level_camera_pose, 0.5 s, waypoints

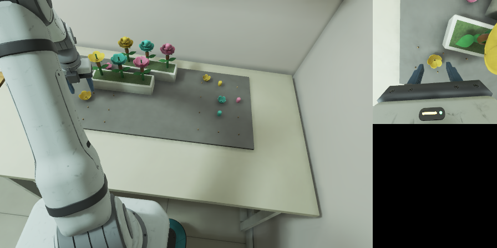R -326 673 564, 0 100 0, 97 0 23, 57. Base. Camera 738, 7 84 54, 100 -8 0
R418668391500600500597500523057 B500500500

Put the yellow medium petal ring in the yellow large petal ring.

R418674391
